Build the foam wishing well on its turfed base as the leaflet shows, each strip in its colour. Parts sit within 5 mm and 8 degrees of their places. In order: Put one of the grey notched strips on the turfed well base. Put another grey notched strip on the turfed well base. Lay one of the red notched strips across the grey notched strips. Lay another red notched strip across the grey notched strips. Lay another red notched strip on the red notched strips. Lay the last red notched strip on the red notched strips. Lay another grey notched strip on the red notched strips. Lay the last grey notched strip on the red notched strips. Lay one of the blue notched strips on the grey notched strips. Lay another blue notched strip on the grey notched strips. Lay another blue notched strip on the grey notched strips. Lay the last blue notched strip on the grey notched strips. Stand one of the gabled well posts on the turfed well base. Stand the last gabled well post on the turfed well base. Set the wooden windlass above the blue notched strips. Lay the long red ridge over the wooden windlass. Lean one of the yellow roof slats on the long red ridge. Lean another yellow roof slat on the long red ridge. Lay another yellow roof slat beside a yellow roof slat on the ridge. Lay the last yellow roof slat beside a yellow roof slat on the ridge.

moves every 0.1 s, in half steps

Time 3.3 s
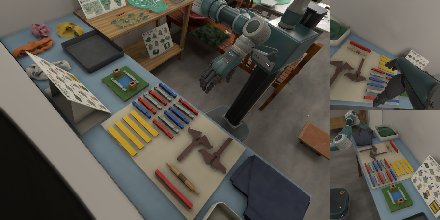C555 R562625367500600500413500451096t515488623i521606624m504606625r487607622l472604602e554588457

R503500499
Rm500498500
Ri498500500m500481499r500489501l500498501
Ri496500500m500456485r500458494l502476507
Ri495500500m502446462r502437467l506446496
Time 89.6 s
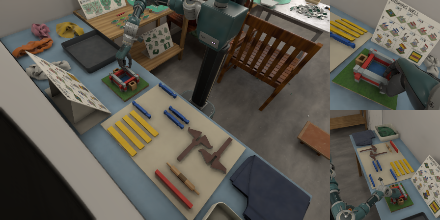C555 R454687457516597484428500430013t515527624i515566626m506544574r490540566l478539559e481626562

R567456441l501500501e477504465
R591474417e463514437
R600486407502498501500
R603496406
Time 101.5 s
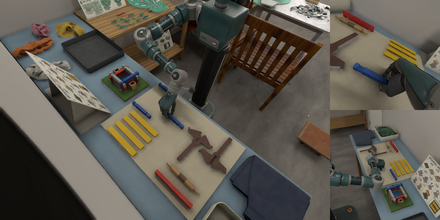C555 R520702380514598486429500430012t515527624i515566626m506543574r490541566l478539559e482646472

hold
hold
hold
Rt500505500i501494500
hold
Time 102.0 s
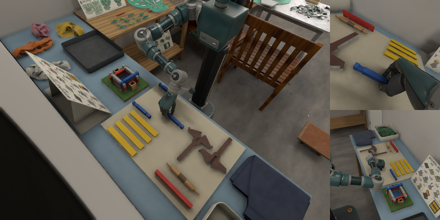C555 R520703380514598486429500430008t515530624i516563626m506543574r490541566l478539559e482647472

Rt500505500i501494500
Rt499504500i500494500
Rt500501499i500497499
Rt500501499m500500499r500500499l501500499
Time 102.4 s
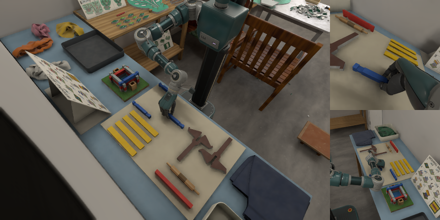C555 R520703380514598486429500430006t515531624i516559626m506543574r490541566l478539559e482647472

R501488503500498500500m500500498
R497466507500494500500r500500498l500501498e487478509
R476448520500482500500m500500498e469462534
R448444542500466500500e448450575
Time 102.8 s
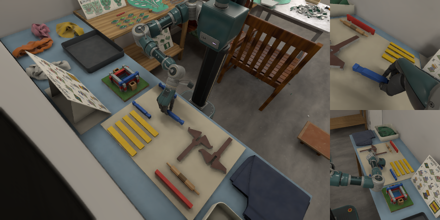C555 R516695382515598487435500424006t515531624i516559625m506544572r490541564l479540557e479642475

R422446563500456500500e440448611
R410450575500450500500e446444627
R406454575498448499500
R406460575499448497500
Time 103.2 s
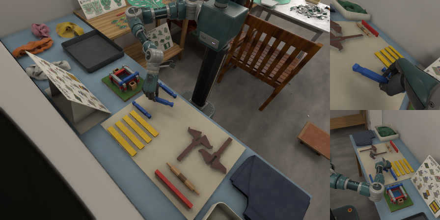C555 R497685398519598493466500406006t515531624i516559625m506544572r490541563l478540557e468631499

R404464575501448498500
R404468575500448500500
R404470575500450500500
R403474576500450500500
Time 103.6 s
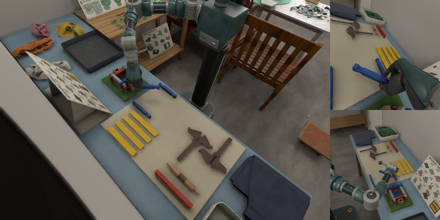C555 R476679414521598501502500400006t515531624i516559625m506544572r490541563l478540557e466627518

R404476579500448500500
R404478579500446500500
R402482578500446500500e499500493
R401488580502446501500e498496477
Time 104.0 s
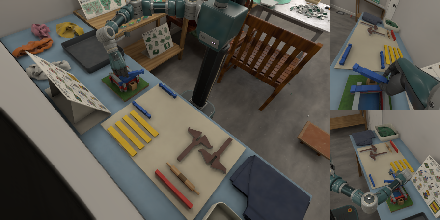C555 R455675431520598508539499408006t515531624i516559625m506544572r490541563l478540557e467628523

R404492579502448501500e496498461
R410502575503450499500e497500444
R428516561503458499500e498500437
R458530538502470501500
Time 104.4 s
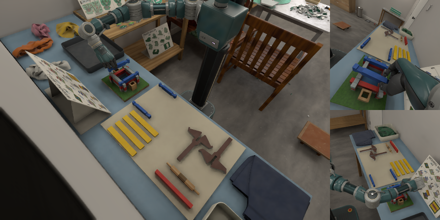C555 R437676446517598513566498425006t515531624i516559625m506544572r490541563l478540557e466627514

R484530517504482502500
R497518505
hold
R504500502
hold
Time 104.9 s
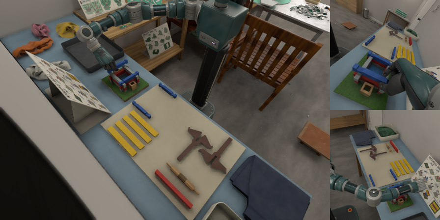C555 R436679447516597515570500429006t515531624i516559625m506544572r490541563l478540557e467629510

hold
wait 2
R504504500503502503500
R507510499505502504500
R506516501
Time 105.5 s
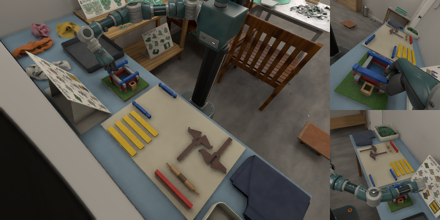C555 R436681447515597517570502428006t515531624i516559625m506544572r490541563l478540557e467629511

R504522500
R504520500
R504516500
R504512502
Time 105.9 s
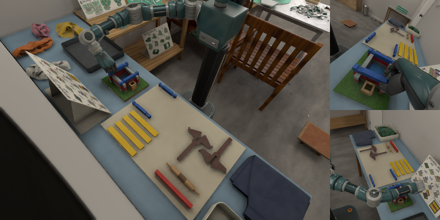C555 R436685447515597517570503428006t515531624i516559625m506544572r490541563l478540557e467631510

R504512502
R503508499
R503506499
hold
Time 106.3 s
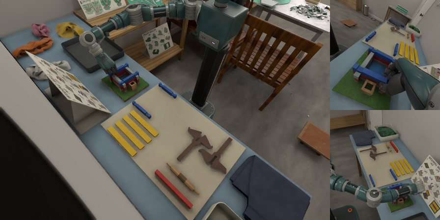C555 R436687447515597518570502428006t515531624i516559625m506544572r490541563l478540557e467632510

R504500502
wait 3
Rt501501500i500499500
Rt499500500i500500501
Rt500499500i500501500
Rt500498500i500502499
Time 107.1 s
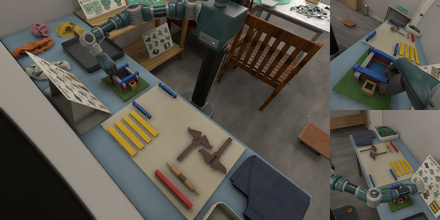C555 R436687447515597517570503428007t515530624i516560626m506544572r490541563l478540557e467632510

Rt500497500i500503499
Rt500497500i499504500
Rt500499500i499505500m500500501r500500501l500500501
Rm500500502r500500502
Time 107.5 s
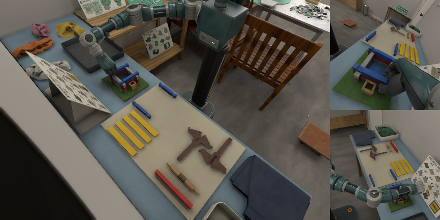C555 R436687447515597517570503428012t515527624i515564625m506544572r490541564l478540557e467632510

R507486499500504500500l500500501
R512462499500510500500l500500501
R530450496500522500500m500500501
R561454491499536502500e503482585
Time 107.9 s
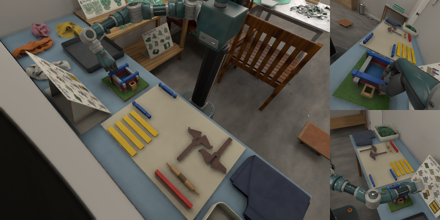C555 R439681447516597516564503423012t515527624i515566625m506544574r490541565l478540559e467630516

R587468487499548502500l501499501e506482597
R602480485498554499500r500499501
R608490481498556499500
R610498481498558499500
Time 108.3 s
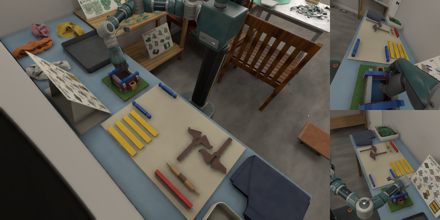C555 R458677443519598510531503405012t515528624i515566625m506544574r490540566l479539560e469627536

R612504481498558499500
R610508482498556499500
R605510482498554499500
R602516483498552499500
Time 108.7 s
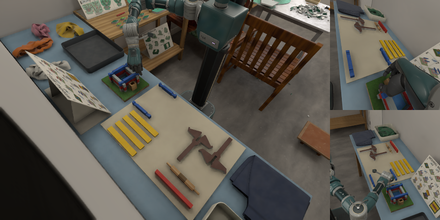C555 R480679439520598500491502400012t515528624i515566625m506544574r490540566l479539560e472625545

R599520486498550499500e499520493
R600526484500552500500e493546468
R599534482500556500500e488564444
R590546482497556501500e491570423
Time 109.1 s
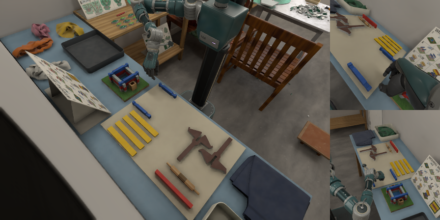C555 R501684436519598493455502411012t515528624i515566625m506544574r490540566l479539560e471634538

R577554485497554501500
R551554490497540501500
R525548494500524500500
R507530499500512500500
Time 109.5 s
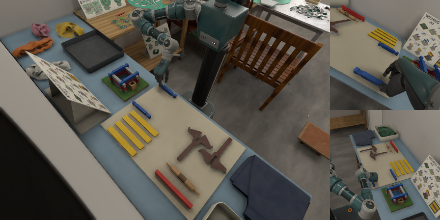C555 R512695433515598486431500428012t515528624i515566625m506544574r490540566l479539560e471647524

hold
hold
hold
hold
R503508499
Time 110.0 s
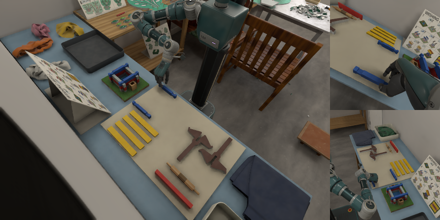C555 R512697433515598485430500429012t515528624i515566625m506544574r490540566l479539560e472648524

R504516500
R504524500
R503524499
R503520499
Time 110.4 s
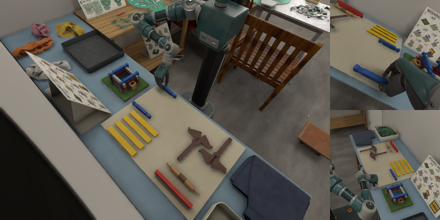C555 R512701433515598485430500429012t515528624i515566625m506544574r490540566l479539560e472650524

R503514499
R502508501
hold
hold
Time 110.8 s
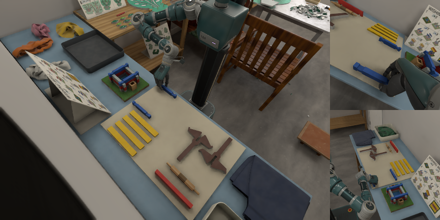C555 R512703433515598485430500429012t515528624i515566625m506544574r490540566l479539560e473651524

R503498499
Rt500503500i500498500
Rt500505500i500496500
hold
Rt500504500i500496500
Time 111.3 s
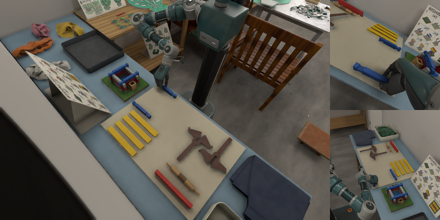C555 R512703433515598485430500429006t515532624i515563625m506544574r490540566l479539560e473651524

Rt500504500i500496500
Rt500504500i500496500
Rt500501499i500499499m500500499r500500499l500500499
Rm500500498r500501498
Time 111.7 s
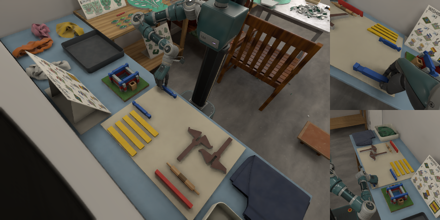C555 R512703433515598485430500429005t515533624i515561625m506544574r490540566l479539559e473651524

R502496501l500501498
R500476500i500499500m500500498r500500498
R493452501e490470502
R464432506e487446523
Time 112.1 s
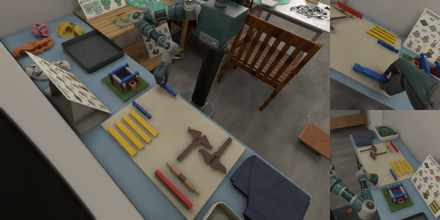C555 R511696433515598486430500429005t515533624i515562625m506544572r490540564l479540558e472649524

R434424509e491436549
R406428512500502500500e496432566
R393436512
R384446512
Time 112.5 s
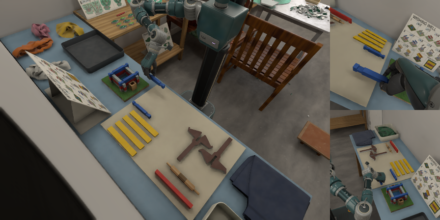C555 R490682436515598485429500430005t515533624i515561625m506544572r490540564l479540558e470635536

R380454513
R377460514
R377466514
R375474513497500501500
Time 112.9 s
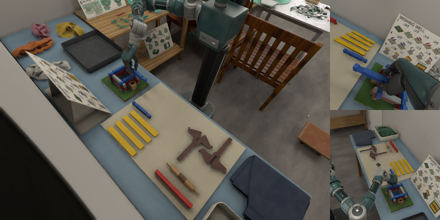C555 R463674438515598485429501430005t515533624i515561625m506544572r490540563l479540558e473629546

R375482513
R379492514e499492497
R390506513500502500500t501502500e496498489
R428526508e496504489
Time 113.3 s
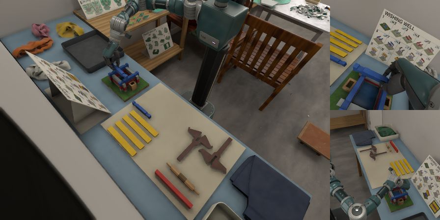C555 R438674441516597485429501430005t515533624i515562625m506544572r490540563l479540558e473628546

R467536505
R493524501
Rt500501500
R504500500i500498500
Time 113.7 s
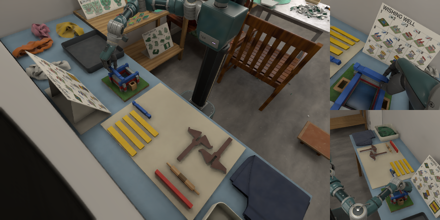C555 R436678442516598485429501430005t515533624i515562625m506544572r490540563l479540558e472629545

hold
Rt500502499
Rt500503499
Ri501497499
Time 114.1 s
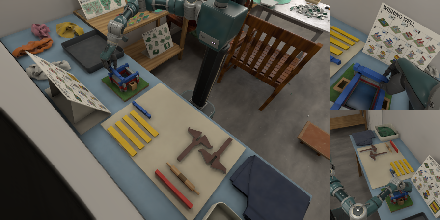C555 R436679442516598485429501430005t515533624i515561626m506544571r490540563l479540558e472629545

hold
hold
R503502499497500503500
R503504497
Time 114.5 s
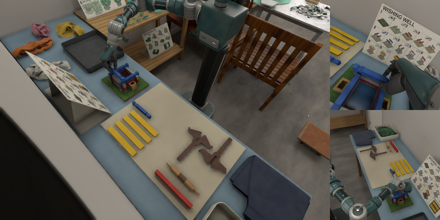C555 R436679441515598483428499430005t515533624i516561625m506544571r490540563l479540558e473629545

R503508497497500503500
R503510497
R503512499
R503512499
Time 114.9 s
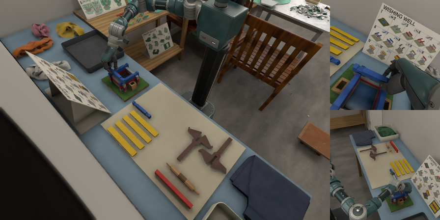C555 R436681441514597482429498430005t515533624i516561625m506544571r490540563l479540558e473630545

R504512500
R504510500
R503508499
R502508501
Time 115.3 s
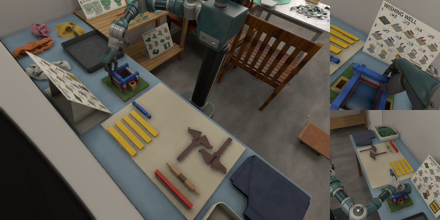C555 R436684441514597482429498430005t515533624i516561625m506544571r490540563l479540558e473630545

hold
hold
hold
hold
hold
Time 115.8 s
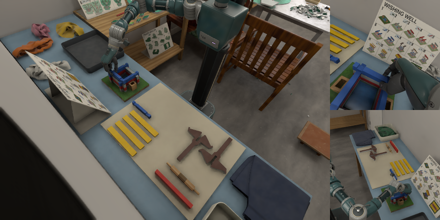C555 R436684441514597482429498430005t515533624i516561625m506544571r490540563l479540558e473631545

R503490499
R504480500
R505474498504502506500
R505476498506504511500
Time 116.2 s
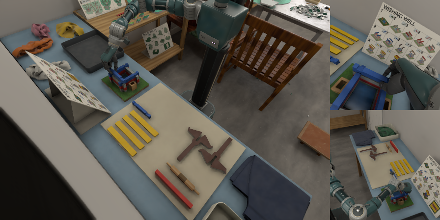C555 R436681441511598484428497431005t515533624i516561625m506544571r490540563l479540558e473630545

R503488497504502511500
R502500501
hold
hold
